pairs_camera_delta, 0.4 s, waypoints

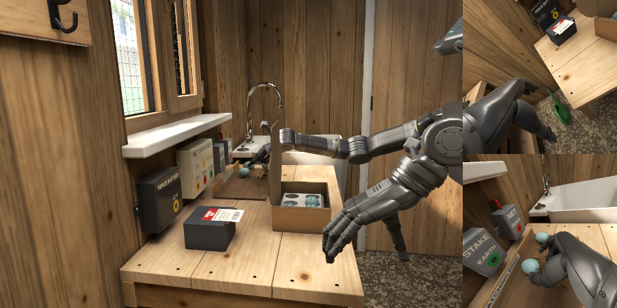R 90 36 1383, -70 64 32, 23 -22 95, 32, tips 15 15 124, 15 79 126, 7 43 74, -10 40 66, -22 39 60. L 231 169 543, 6 98 21, 97 0 -24, 96, tips 15 12 123, 21 -106 124, 4 -106 125, -13 -107 122, -28 -104 102. Base. Camera 1209, -5 -98 -21

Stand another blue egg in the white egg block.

R: position x=-21 y=+43 z=+17 rotation rx=+0.0 ry=+1.6 rz=+0.7 grip=+1 thumb thumb_x=+0 thumb_y=+0 thumb_z=+0 index index_x=+0 index_y=-1 index_z=+0 middle middle_x=+0 middle_y=+0 middle_z=+0 ring ring_x=+0 ring_y=+0 ring_z=+0 little little_x=+1 little_y=+0 little_z=-1 | L: position x=+1 y=+0 z=+0 rotation rx=-0.1 ry=+0.0 rz=+0.1 | base forward=+0 left=+0 turn_left=+0.0
